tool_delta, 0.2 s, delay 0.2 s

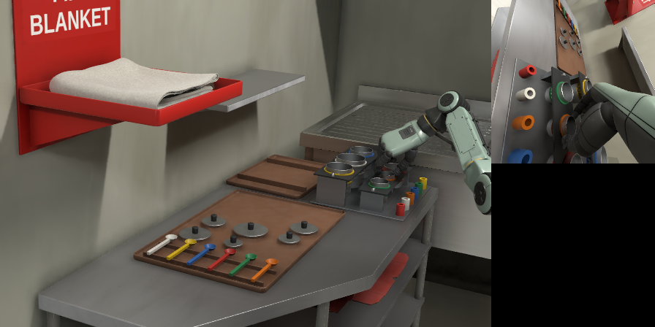R 435 636 2012, -17 88 45, -95 -2 -33, 23, tips 19 27 148, 20 84 149, 8 54 76, -14 51 68. Base. Camera 716, 1 30 95, 100 -5 0

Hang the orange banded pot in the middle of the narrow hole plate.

R500500501500500500508t500494500i500505500m500500500r500500500 B500500500
